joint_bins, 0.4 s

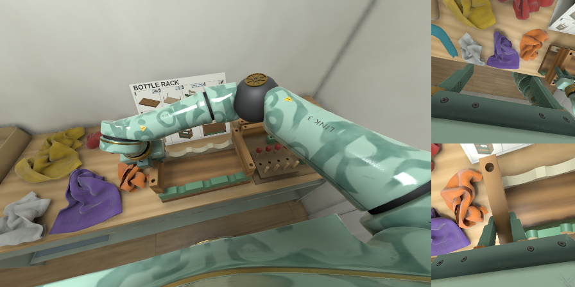R joints 91 -13 -103 80 -137 95 67, 417 142 158, 29 0 -96, 2 -100 1, 26. L joints 133 65 -110 83 155 -136 69, 450 458 419, 0 0 -100, 0 -100 0, 110. Torso joints 387. Base. Camera 123 -14 595, 59 -12 -80, -20 -98 0

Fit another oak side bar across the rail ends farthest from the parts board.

123 126 126 124 126 123 127 0 128 128 128 128 128 128 128 255 128 128 128 128
